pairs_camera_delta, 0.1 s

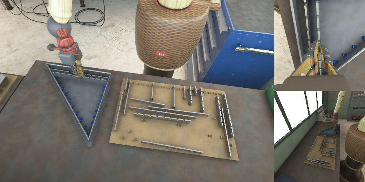R -292 -79 830, -4 56 83, -16 81 -56, 5. Camera 714, 4 -56 -83

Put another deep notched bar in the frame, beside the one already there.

position x=+1 y=+5 z=+7 rotation rx=+0.0 ry=-0.1 rz=+0.0 grip=-5
